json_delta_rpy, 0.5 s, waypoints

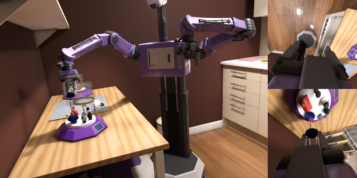R 714 -293 224, 34 25 -91, -58 81 0, 42. L 361 250 303, 0 0 -100, 71 -71 0, 94. Base. Camera 1391 497 459, -84 -49 -24, -48 87 -10

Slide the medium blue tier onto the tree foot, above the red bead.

{"right": {"position": {"x": 16.7, "y": 6.9, "z": -14.0}, "rotation": {"roll": -0.2, "pitch": -0.1, "yaw": -6.1}, "grip": 0.34}, "left": {"position": {"x": 0.0, "y": 0.1, "z": 0.4}, "rotation": {"roll": 0.2, "pitch": 0.1, "yaw": 0.1}}, "base": {"forward": 0.0, "left": 0.0, "turn_left": 0.1}}
